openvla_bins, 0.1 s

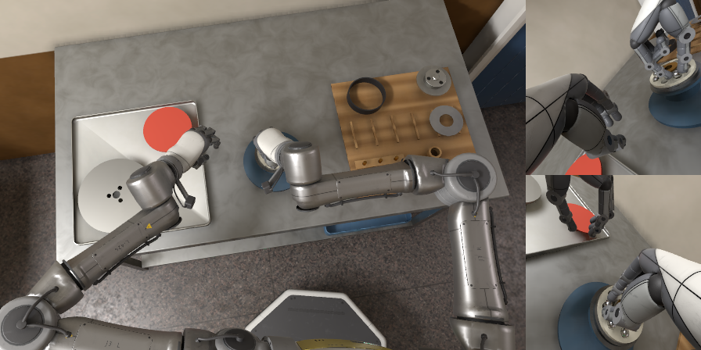R 11 -43 1099, 2 30 95, -56 -79 25, 2, tips 16 37 134, 17 62 135, 7 48 70, -11 46 62. L -139 -63 1095, 19 0 98, -48 87 10, 22, tips 15 -32 134, 25 -70 136, 6 -69 136, -11 -70 131. Base. Camera 1138, -2 -30 -95

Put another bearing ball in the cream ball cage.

128 128 128 128 128 128 4 128 126 128 128 130 128 128 128 128 128 128 128 128 128 128 128 128 128 53 128 128 128 128 128 128 128 128 128 128 128 128 128 128 128
